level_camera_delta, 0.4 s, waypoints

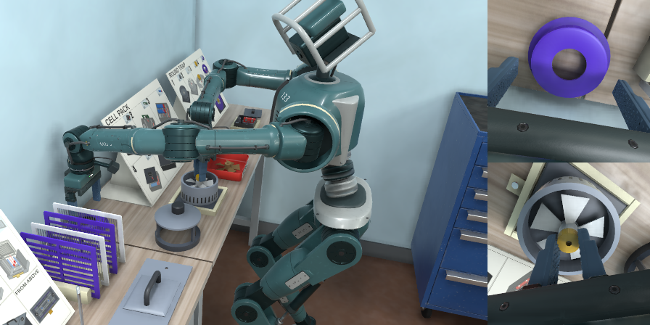R -85 716 1259, 0 100 0, 54 0 -84, 22. L -384 742 1084, 1 100 0, -21 0 -98, 110. Base. Camera 807, 3 47 88, 100 -7 0

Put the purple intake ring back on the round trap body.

R500501500500605499478 L500500500500500500500 B500500500
